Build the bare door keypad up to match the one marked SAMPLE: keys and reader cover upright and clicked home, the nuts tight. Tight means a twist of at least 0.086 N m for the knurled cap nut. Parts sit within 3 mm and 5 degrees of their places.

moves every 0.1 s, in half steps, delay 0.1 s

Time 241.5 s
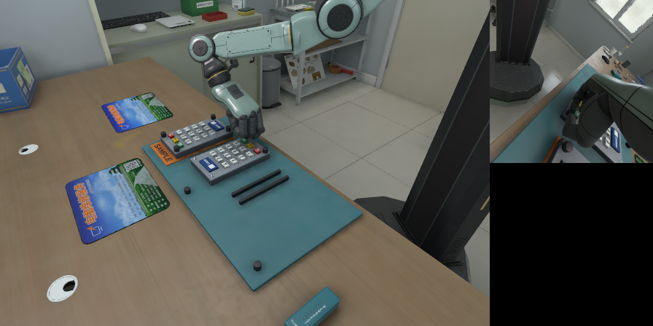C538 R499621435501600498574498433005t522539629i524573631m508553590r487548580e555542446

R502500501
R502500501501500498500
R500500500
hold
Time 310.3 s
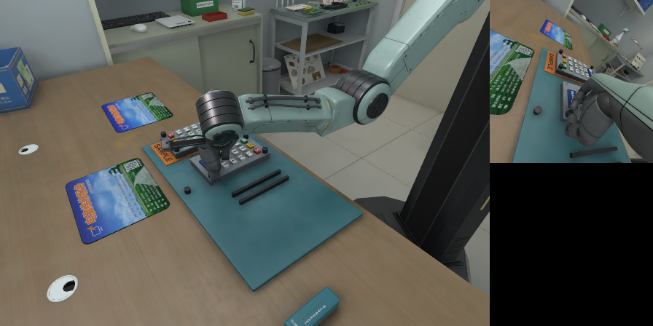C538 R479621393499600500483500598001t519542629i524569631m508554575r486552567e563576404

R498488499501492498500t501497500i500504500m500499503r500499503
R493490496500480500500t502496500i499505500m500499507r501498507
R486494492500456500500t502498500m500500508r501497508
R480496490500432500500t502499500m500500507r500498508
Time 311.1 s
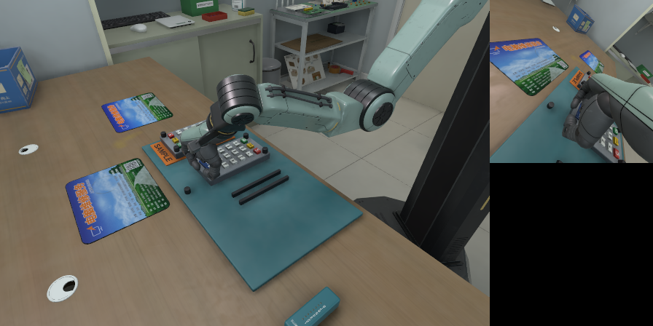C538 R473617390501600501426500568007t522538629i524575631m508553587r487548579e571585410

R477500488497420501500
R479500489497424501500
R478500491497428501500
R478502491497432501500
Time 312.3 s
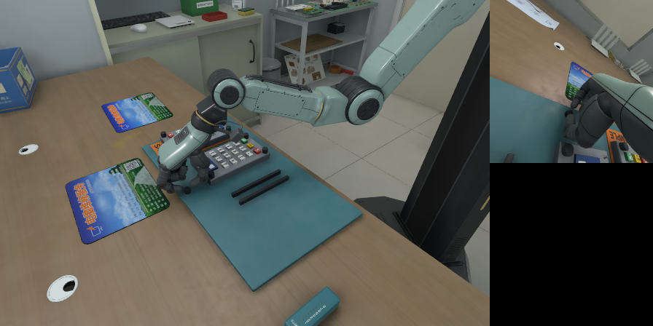C538 R463626385500600500407500464007t522538629i524575631m508553589r486548580e570588423

hold
R500500500
Rt500502500i500498500
Rt500505500i501494500
R500500500
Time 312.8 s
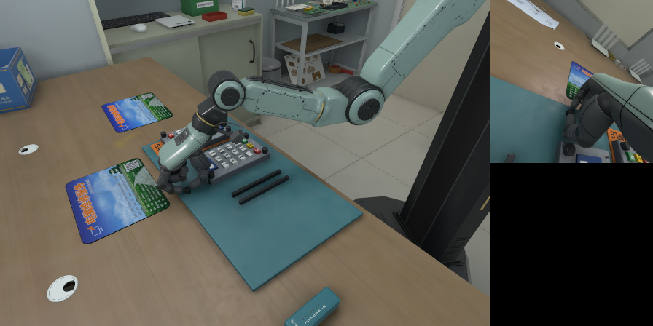C538 R463626385500600500407500464006t522538629i524574631m508553589r486548580e570588423

Ri501494500
Rt500499499i500499499
Rt500501498i500497498m500500499r500500498
R500500500t501502498i501497497m500500496r500500496
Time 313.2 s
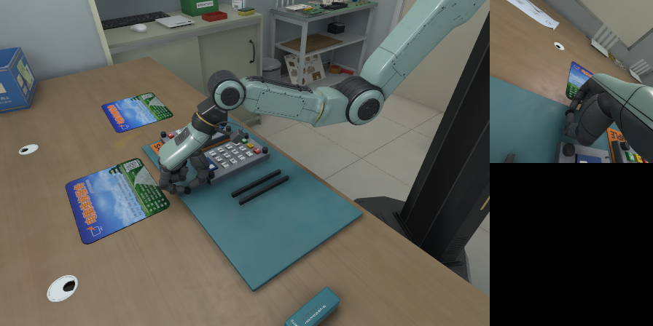C538 R463626385500600500407500464001t522541629i524570632m508553589r486548580e570588423

R500490500t501504498i501496498
R500476500t501504499m500500496r500500496
R501464503500496500500m500500496r500500497
R500458507500490500500m500500496r500500497
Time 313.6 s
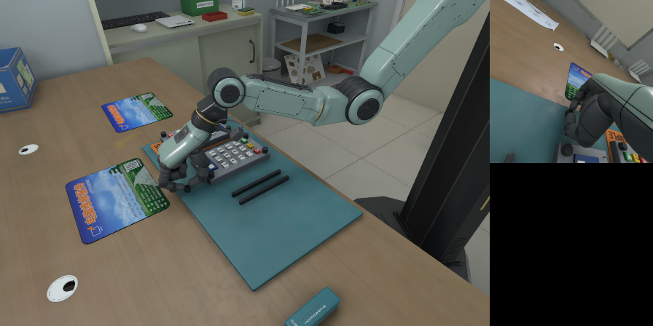C538 R463624385500600500407500464001t522541628i525569630m508553585r486548576e570588423

R500466519500472500500m500500496r500501497
R500480531500454500500
R498492537501444498500t500504498m500500496r500501497
R499498539501440498500
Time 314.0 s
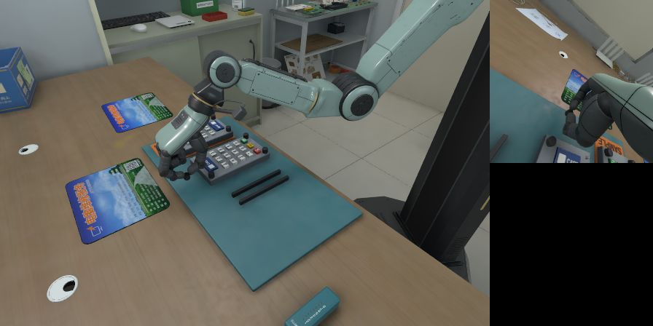C538 R463617389499600500416500446001t522541629i525569630m508553580r486549572e566586426

R501500543498436499500
R500500545498434499500m500501499r500502498
R500500545499432497500
R500500545499432497500
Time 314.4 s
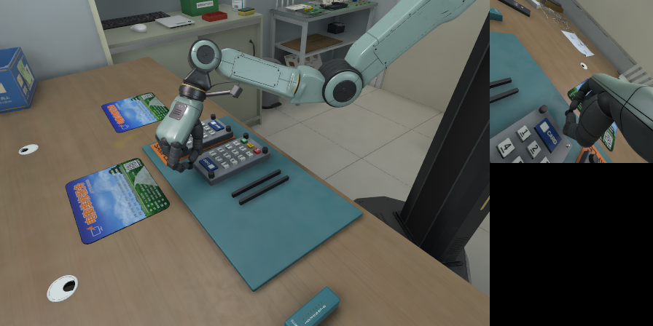C538 R463617398499600501451500413001t522541629i525569630m508553577r486550569e557579434

R500498542498436499500
R500498538500442500500
R502500532501452498500
R500502526501462498500
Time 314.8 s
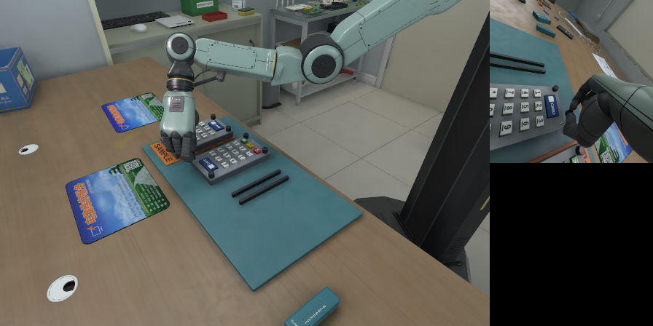C538 R463617407499600500498500400001t522541629i525569630m508554577r486552568e545565439

R499502516501478498500
R500502507501492498500
R502502501500498500500
R500502500
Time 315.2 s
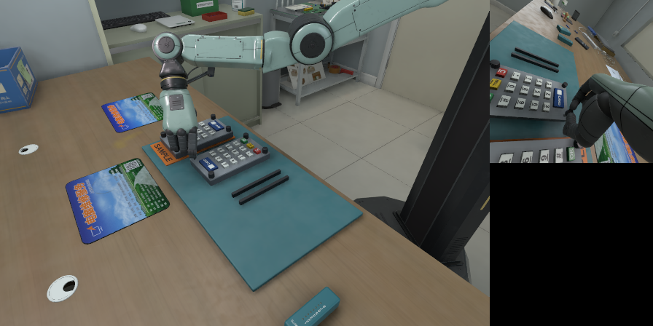C538 R464617411500600500517500401001t522541629i525569630m508554577r486552568e539555440

hold
hold
hold
R501500498
R500502496
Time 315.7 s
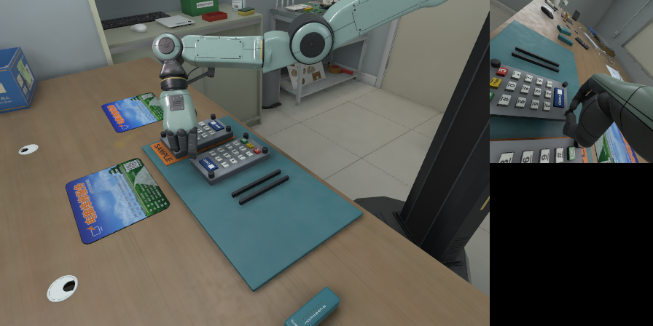C538 R464618411500600500517500401001t522541629i525569630m508554577r486552568e539555440

R499504497
R500504500
R500506500
R500508500
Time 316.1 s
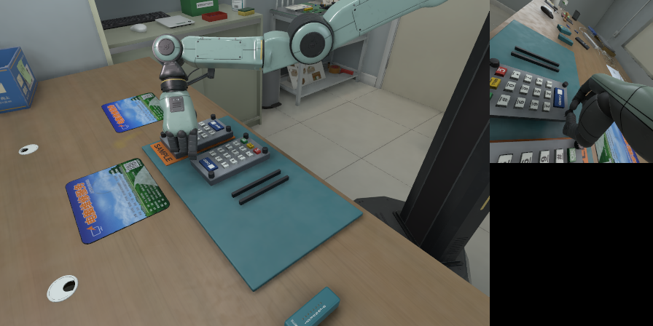C538 R464618410500600500517500401001t522541629i525569630m508554577r486552568e539555440

R500510500
R500510500
R500506500
hold
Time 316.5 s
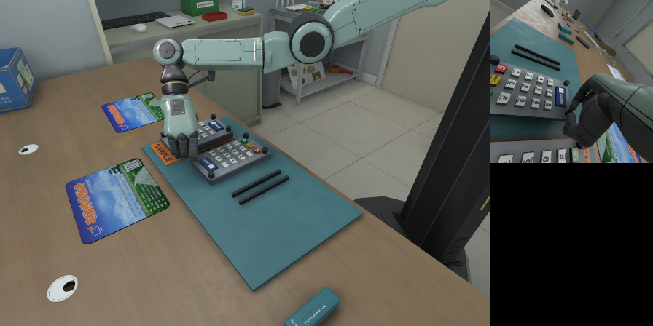C538 R464620410500600500517500401001t522541628i525569630m508554577r486552568e539554440

hold
R502502501502502501500t502506497i501495498
R502502501503506499500t502507497i501494498
R502502501500522500500m500500499
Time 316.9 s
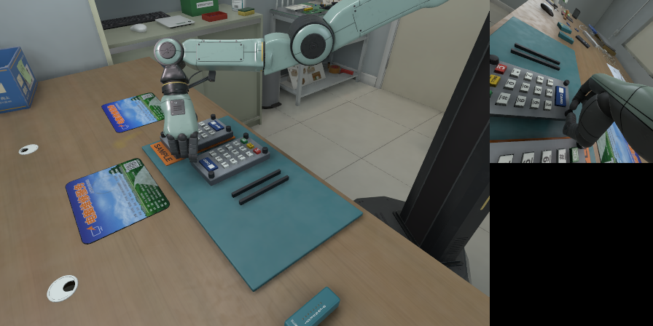C538 R464620410499600501516501401001t522541628i525569630m508554577r486552568e539556440

R502502504498538499500
R502502504498548499500t501507497i500495498r500500499
R502502504500554500500i501494497
R503502502499562502500i501494497
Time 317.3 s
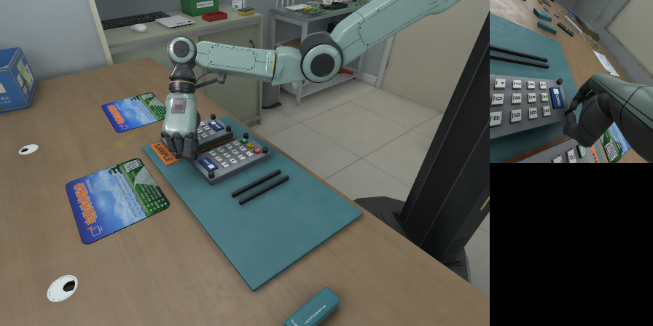C538 R464620411500600500486500401001t522542629i524569631m508554576r486552568e547567441

R503502502499568502500
R503504502500568500500
R502504501500568500500
R502502501500568500500
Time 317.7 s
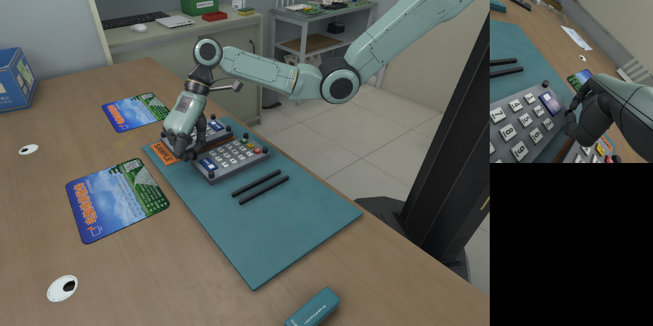C538 R464620411500600500440500420001t522542629i525569631m508554576r486552567e560582440

R503502499500568500500
R503502499502568501500
R503502499502564501500
R503502499500564500500
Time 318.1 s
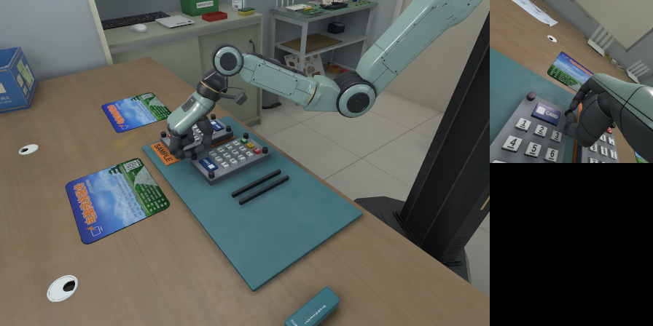C538 R464620412500600500408500460001t522542629i525569631m508554576r486552567e570590435

R503502499500564500500
R503502499502564501500
R501502498502564501500
R502502497500564500500
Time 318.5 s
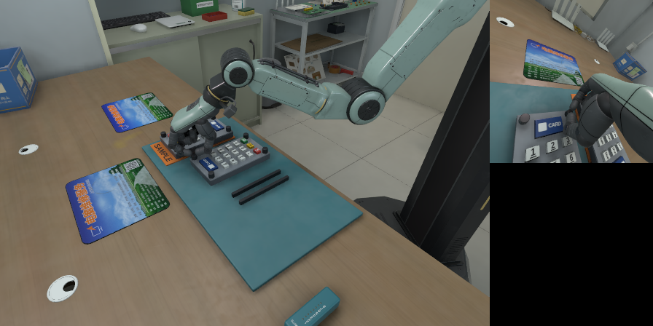C538 R465620412500600500400500508001t522542629i525569631m508554576r486552567e574592430

R502502497501566498500
R500502496503568499500
R500502496502570501500
R500502496500570500500
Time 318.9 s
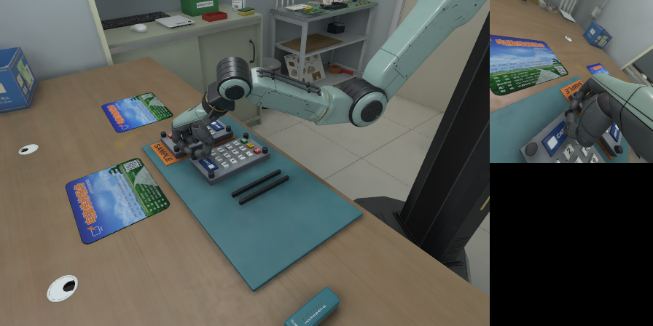C538 R465620412500600500417500556001t521542629i525569631m508554576r486552567e572590423

R499502497501570498500
R499502497501572498500
R499502497501572498500
R498502496501568498500
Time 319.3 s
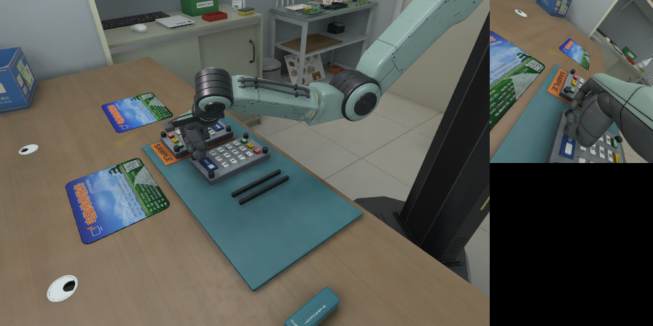C538 R466620412499600500458500591001t521541629i525569631m508554576r486552567e563581416

R498502496501562498500
R498502496498558499500
R497502498496554500500t504507497
R497502498496544500500
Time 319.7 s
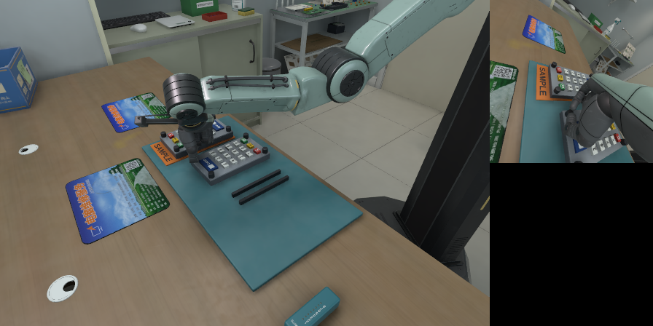C538 R466620411499600499504501600001t521541629i525569631m508554576r486552567e551566411

R498502499496532500500
R497502501497518501500
R496502500498508499500
hold
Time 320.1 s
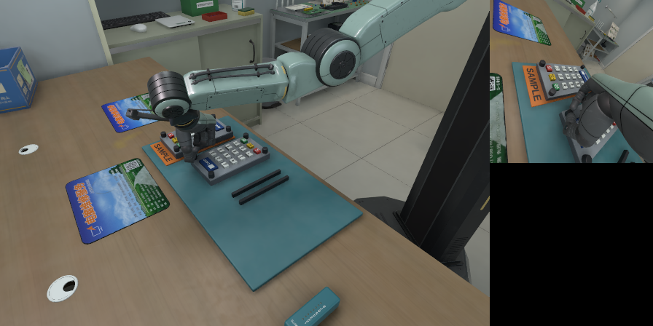C538 R466620411498600497524503597001t522541629i525569631m508554576r486552567e545556410

hold
R496502500500496500500t502506497i501495498
R496502500500490500500t501502499i500498499
R496502500503474499500t500499500i500501500
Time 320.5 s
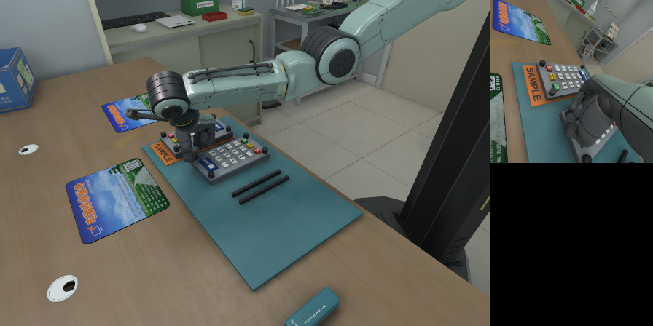C538 R466620411499600497523503597001t522541629i525569631m508554576r486552567e544555410

R496502500506456499500
R498502499504448500500t500498500i500501500
R500500500502444501500i500501500
R501500503502438501500t500498500i500502500
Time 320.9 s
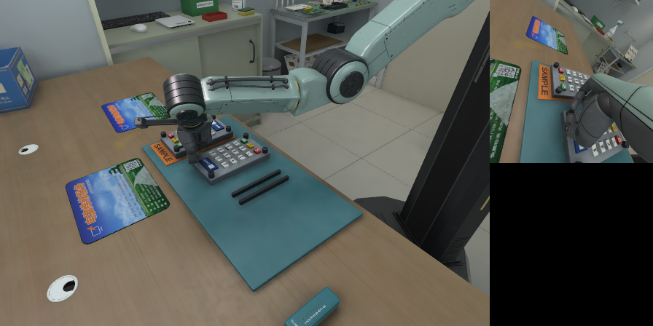C538 R465621411500600499490501599003t522540629i524570631m508554576r486552567e552567411

R501500503502432501500t500499500i500503500m500500501r500499501
R499502502500428500500m500499506r500498506
R499502502500426500500m500500507
R499500502499426502500t500501500m500500507r500499507
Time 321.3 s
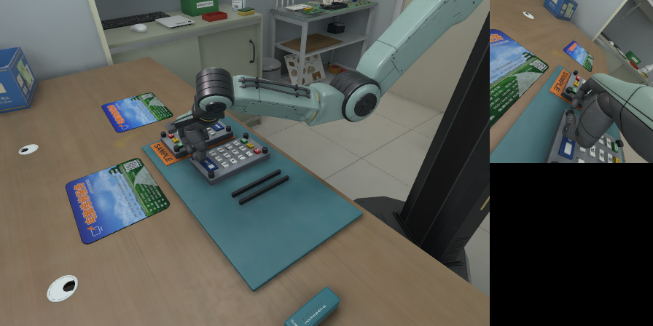C538 R465621411501600500441500581005t522539629i524573631m508553579r486550571e564582416

R499500502499428502500m500500507r500499507
R499500502499428502500m500499506
R497500501500430500500
R497500501500432500500m500500502r500500502
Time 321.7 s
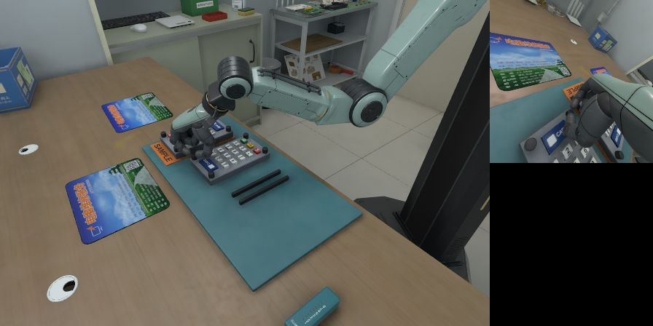C538 R465621412500600501407500537004t522540629i524573631m508552588r486549578e573590424

R497500501497432501500r500500501
R497500501497432501500m500500501
R497500501497434501500
R498500499498434499500
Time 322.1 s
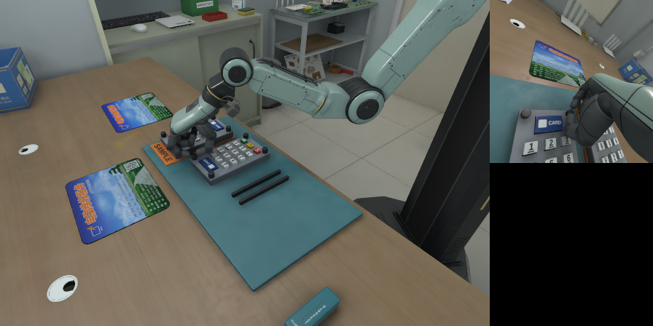C538 R464621412500600501401500486004t522540629i524573631m508552589r486549580e574592431

R498498499498434499500
R498500499498434499500
R498500499498432499500
R498498499498430499500
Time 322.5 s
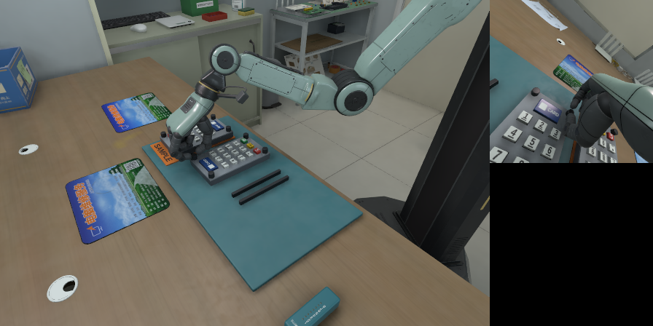C538 R464621411500600502420501440004t522540629i524573631m508552589r486549580e569589436

R498498499497428498500
R498500499497428498500
R498498499498430499500
R499498497501434498500
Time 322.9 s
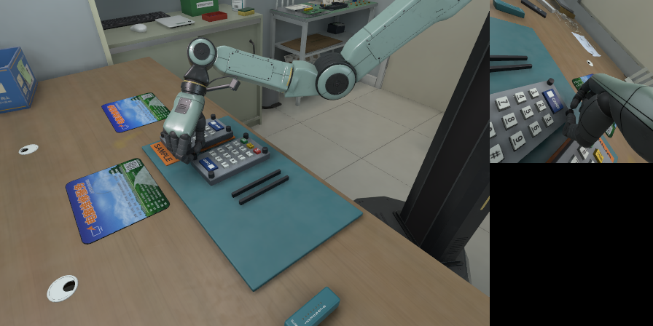C538 R464621411499600501464500407004t522540629i524573631m508552589r486549580e557579440

R501498498501440498500
R501498498503446499500
R501498498506454499500
R501498498506462499500
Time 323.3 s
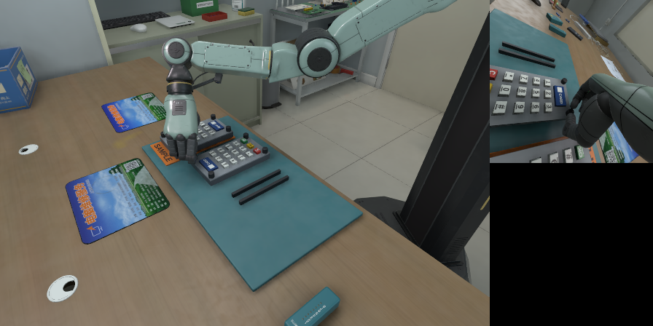C538 R464621411499600502508502400004t522540629i524573631m508552589r486549580e544563440

R501498498504472500500
R500498500502484501500
R500498500
hold
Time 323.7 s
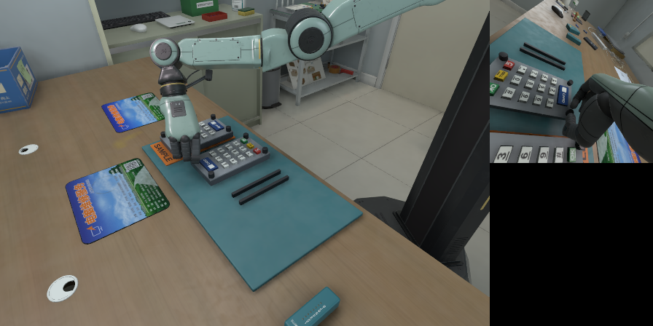C538 R464621411498600504526505403004t522540629i524573631m508552589r486549580e537552438

hold
R500500500501502498500t500502500i500497500
R498500499500506500500t500504500i500495500
R498500499497522501500t500504500i500495500
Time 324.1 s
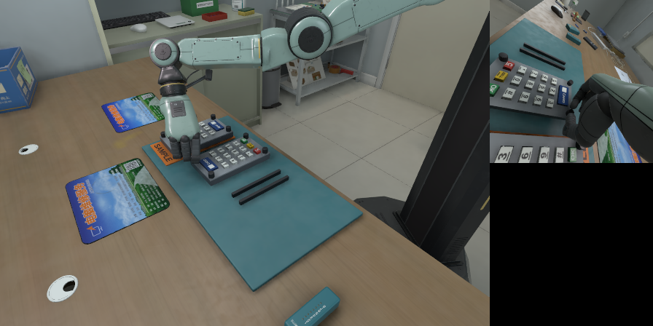C538 R464621411499600505524505403002t522541629i524572631m508552589r486549580e537551438

R501500503496536500500t500504500i500495500
R501502503494546499500t500501499i500498499
R501502503496552500500t501503497i501496497m500500498r500500498
R501502503497558501500t501506496i501494496m500500496r500500496
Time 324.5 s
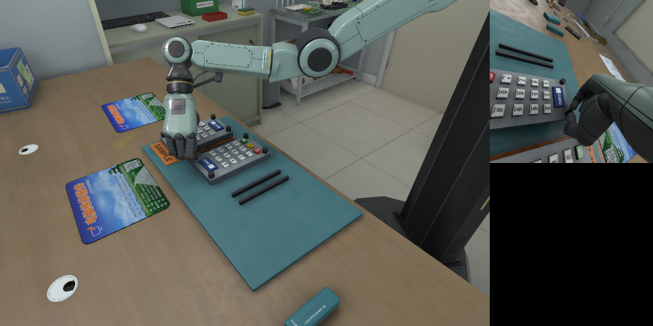C538 R464620411500600502495502400000t521542629i524570631m508552589r486549580e544564440

R501502503497564501500t502506497
R502502501499568502500t502507497i501493497m500500496r500500496
R502502501499572502500m500500496r500500497
R502502501500572500500m500500496r500500497
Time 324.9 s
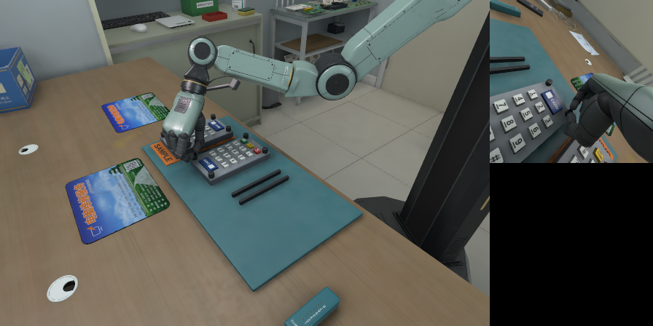C538 R464620411500600501448500414000t522542629i524569631m508552584r486549575e557579440

R502502501500570500500m500500496r500501497
R503502499500570500500
R503502499502568501500m500500496r500501497
R503502499502566501500
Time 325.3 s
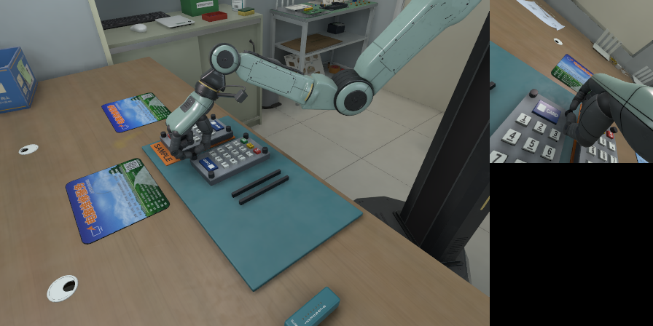C538 R464620412501600500412500453000t522542629i524569631m508552580r486550571e569589436

R503502499502566501500m500501497r500501497
R501502498502566501500
R501502498500566500500
R501502498500566500500
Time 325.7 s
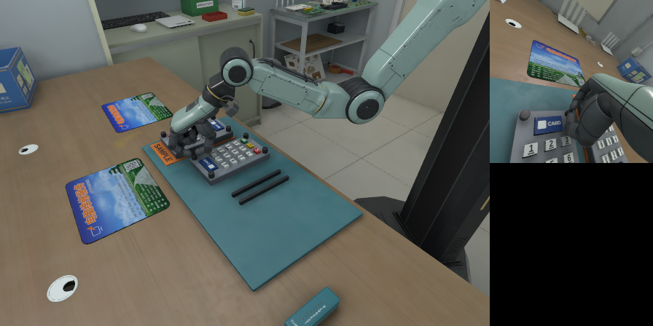C538 R464620412500600500400500502000t522542629i524569631m508553576r486551568e574592431

R501502498502568501500
R502502497502570501500
R500502496503572499500
R499502497501572498500
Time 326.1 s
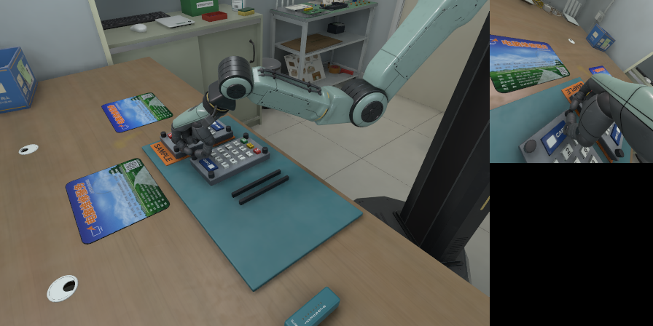C538 R465620412499600500415500552001t522542629i524569631m508553576r486551568e573590424

R499502497501574498500
R499502497501574498500
R499502497503574499500
R498502496503568499500
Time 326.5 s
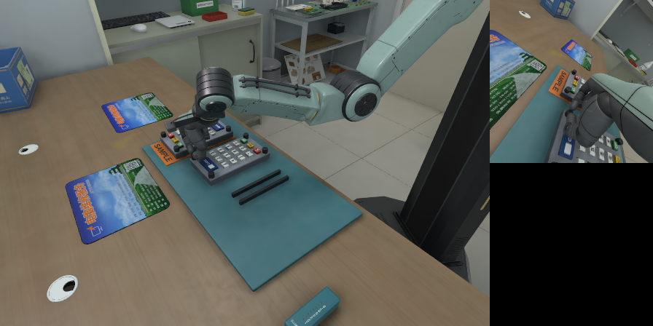C538 R466620412500600500456500590001t521541629i524569631m508553576r486551568e564582416

R498502496501562498500
R498502496498558499500
R497502498496554500500
R498502499496546500500
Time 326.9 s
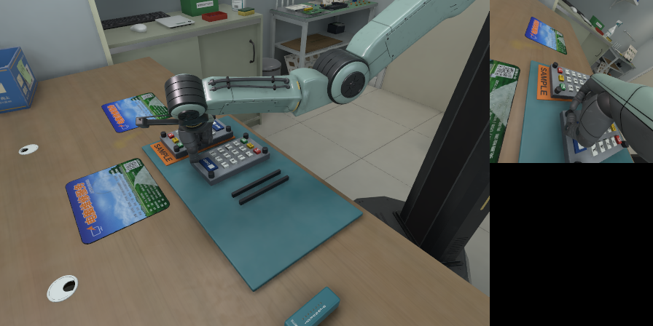C538 R466621411499600500501500600001t521542629i524569631m508553576r486551568e552567411

R498502499496536500500
R497502498497524498500
hold
hold
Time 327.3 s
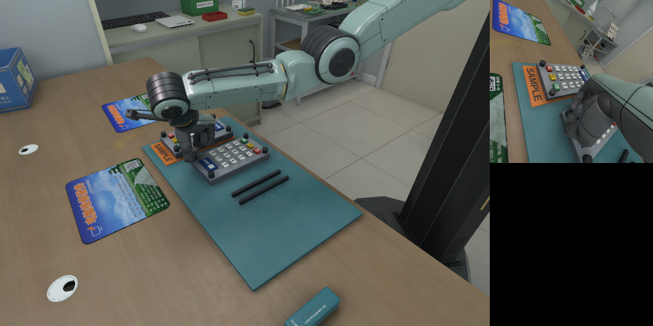C538 R466621411499600497524503597001t521542629i524569631m508553576r486551568e544555410

R497502501500496500500i501495498r500501499
R496502500500490500500t501503499i500497499
R496502500503474499500t500499500i500501500r500499500
R496502500506458499500r500499501
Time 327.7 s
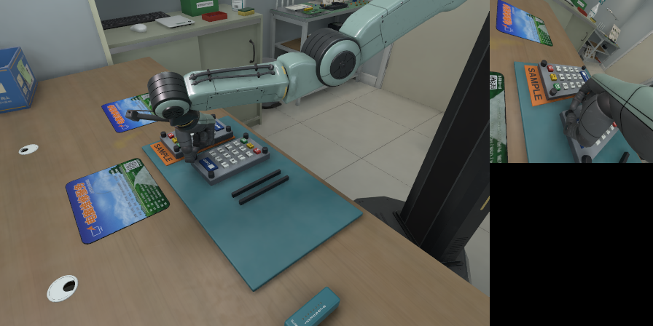C538 R466620411499600498519502598001t521542629i524569631m508553576r486552567e545556410

R500502500506448499500t500498500
R502500501503444499500t500498500i500501500
R502500501500440500500t500497500i500502500
R499502502500434500500t500499500i499503500m500500502r500500502
